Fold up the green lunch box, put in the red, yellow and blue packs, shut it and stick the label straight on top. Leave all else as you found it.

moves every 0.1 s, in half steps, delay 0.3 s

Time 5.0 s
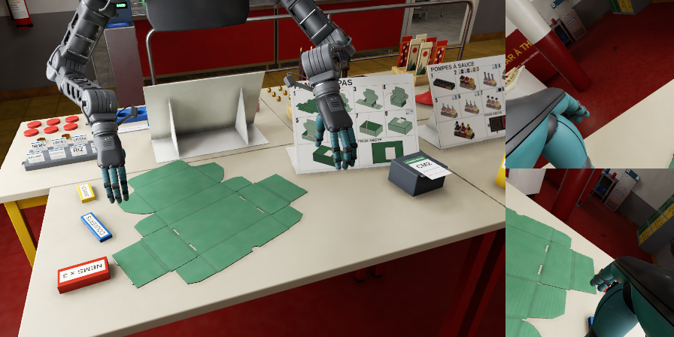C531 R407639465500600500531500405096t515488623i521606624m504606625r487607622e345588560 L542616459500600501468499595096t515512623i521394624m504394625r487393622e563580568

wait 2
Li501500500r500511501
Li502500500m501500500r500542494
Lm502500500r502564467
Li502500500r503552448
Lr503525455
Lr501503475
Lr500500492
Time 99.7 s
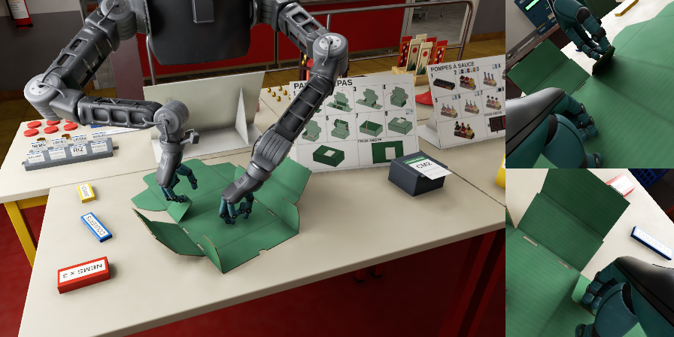C531 R450652474540587529430550448029t515525624i523569625m506569625r490541566e361590498 L485665461503600501593497537023t515472624i524434624m506432624r490459564e553576533

R500514507500500500500i501501500
R494484505503500498500
R484454495i502505501
R462436476
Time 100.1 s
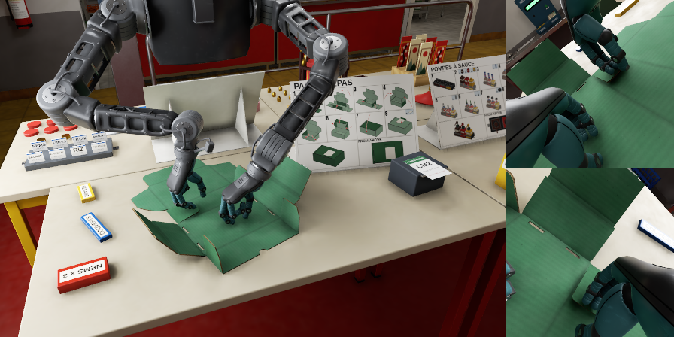C531 R453660476535590526427543446028t515525624i523566625m506568625r490541566e367593497 L485665461503600501593497537023t515472624i524435624m506433624r490459564e553576533

R447442463497500502500
R432460454493500508500i499500500
R428468452491500514500i499499500e463460501
R429452453489500516500
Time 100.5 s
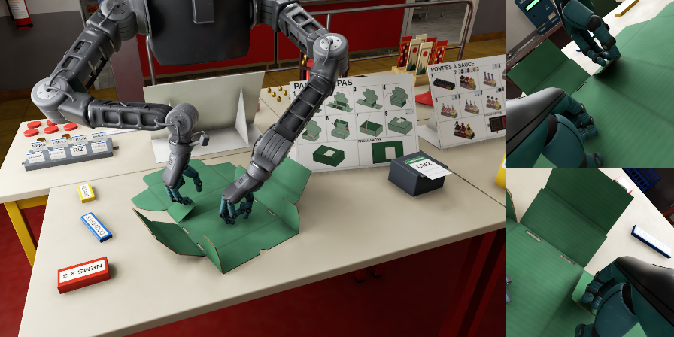C531 R450653474535590526428544447030t515525624i524570625m506569625r490541566e363590497 L485665461503600501593497537023t515471624i524434624m506432624r490459564e553576533

R444440462491500514500
R470460480494500509500
hold
R501502504
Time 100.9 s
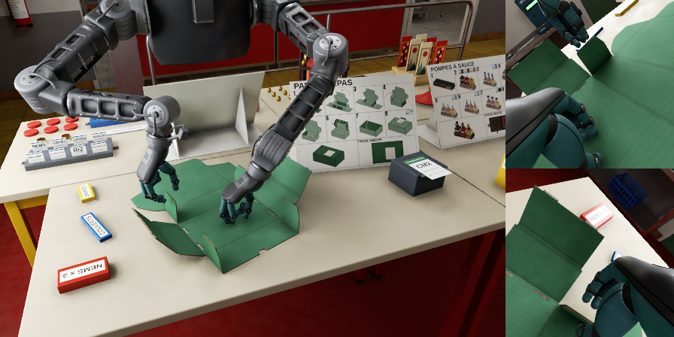C531 R436644463528594521425535444030t515525624i524570626m506569625r490541566e355582497 L485665461503600501593497537023t515472624i524434624m506432624r490459564e553576533

hold
hold
R501498504 L512534516
R501486504e500484500 L512524516e494496502
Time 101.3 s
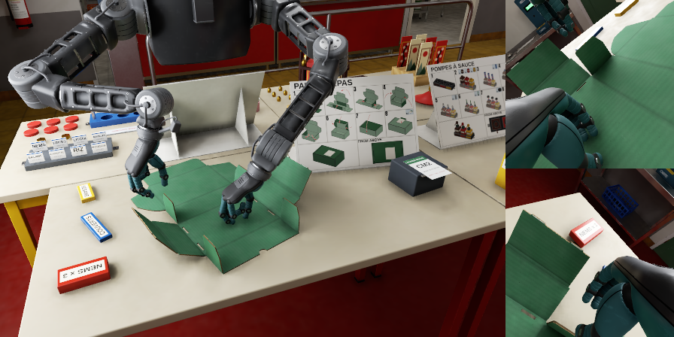C531 R432638460524595518423531443030t515525624i524570626m506569625r490541566e354579497 L485665461503600501593497537023t515472624i524434624m506432624r490459564e553576533

R501470504e498466501 L511506514e493480500
R501456504e498452501 L510484513t500503500e494464499
R501448504e497450500 L502462509t500502500i500499500r500501502e499452498
R500444500e499450498 L500444500t500502500e503444498
R500448497e500452500 L500446497e502448499
